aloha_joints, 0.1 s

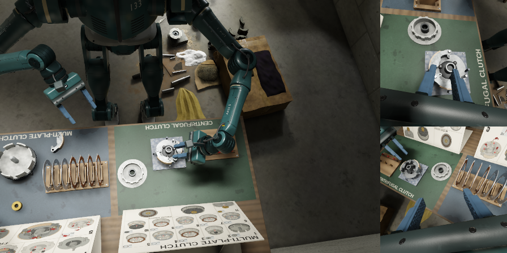R joints 51 53 -37 138 -116 83 32, 416 -137 1055, 55 42 -72, 61 -80 1, 73. L joints 76 41 -82 67 -58 77 -84, 539 173 921, -14 -65 -75, -98 22 0, 29. Torso joints 391. Base. Camera 870 35 2036, -35 17 -92, 13 98 13
[1.323, 0.717, -1.430, 1.163, -1.006, 1.350, -1.469, 0.26, 0.894, 0.924, -0.641, 2.415, -2.019, 1.457, 0.554, 0.67, 0.391, 0.000, 0.000, 0.000]

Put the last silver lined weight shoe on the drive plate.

[1.298, 0.864, -1.417, 1.302, -1.015, 1.249, -1.358, 0.26, 0.817, 0.977, -0.665, 2.443, -2.120, 1.470, 0.650, 0.49, 0.391, 0.000, 0.000, 0.000]
